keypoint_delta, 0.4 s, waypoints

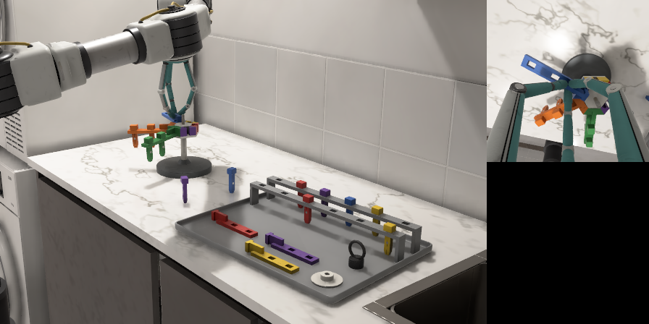R -183 445 1790, 0 100 1, 41 1 -91, 4, tips 0 -7 199, 7 4 199, -8 5 199. Base. Camera 588, 0 31 95, 100 0 0

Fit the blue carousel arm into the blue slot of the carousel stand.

R501505499501499497497499505t500505498i488496495m510495496
